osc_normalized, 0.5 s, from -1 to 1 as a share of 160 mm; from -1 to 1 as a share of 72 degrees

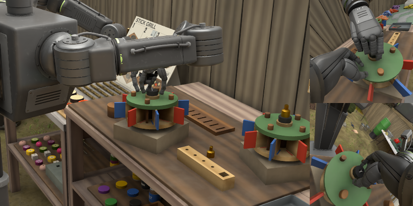R 463 -40 170, 0 1 -100, -66 75 0, 28, tips 12 11 105, 13 67 106, 5 36 62, -9 34 55, -18 33 50. L 475 21 157, -28 -31 -91, -75 67 0, 9, tips 12 -24 104, 12 -55 105, 5 -37 63, -8 -34 56, -18 -33 50. Base. Camera -557 -1137 705, 64 68 -36, 74 -68 3

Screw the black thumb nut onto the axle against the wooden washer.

[0.002, 0.001, 0.000, 0.000, -0.001, 0.056, 0.62, 0.000, 0.053, 0.000, 0.000, -0.051, 0.000, 0.000, 0.000, 0.000, 0.000, 0.000, 0.000, 0.000, 0.000, 0.000, 0.000, 0.000, 0.000, 0.000, 0.000, 0.000, 0.73, 0.000, 0.000, 0.000, 0.000, 0.000, 0.000, 0.000, 0.000, 0.000, 0.000, 0.000, 0.000, 0.000, 0.000, 0.000, 0.000, 0.000, 0.000]
